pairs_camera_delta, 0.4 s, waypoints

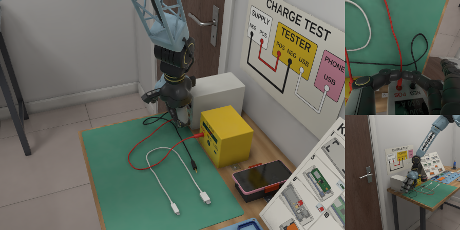R 7 9 1068, 1 64 77, -43 -69 58, 0, tips 0 -15 158, 30 103 173, 0 5 160, -30 102 172. Camera 692, 0 -80 -60

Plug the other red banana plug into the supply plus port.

position x=+1 y=-2 z=-1 rotation rx=+1.0 ry=+0.6 rz=-2.2 thumb thumb_x=+0 thumb_y=+4 thumb_z=-2 index index_x=+0 index_y=-5 index_z=+2 middle middle_x=+0 middle_y=-8 middle_z=-5 ring ring_x=+0 ring_y=-5 ring_z=+3
